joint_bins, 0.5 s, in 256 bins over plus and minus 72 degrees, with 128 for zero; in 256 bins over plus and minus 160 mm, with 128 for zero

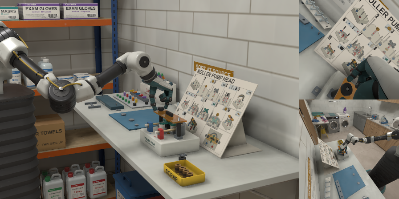R joints 24 51 91 47 -78 6, 512 -520 143, 0 0 -100, 99 -11 0, 22, tips 15 21 124, 15 72 126, 6 43 74, -10 40 66, -22 39 60. Torso joints 433. Base. Camera -451 -1739 554, 58 78 -24, 80 -60 0

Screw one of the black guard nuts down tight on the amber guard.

128 128 128 128 128 128 49 128 130 128 128 126 128 128 128 128 128 128 128 128 128 128 128 128 128 128
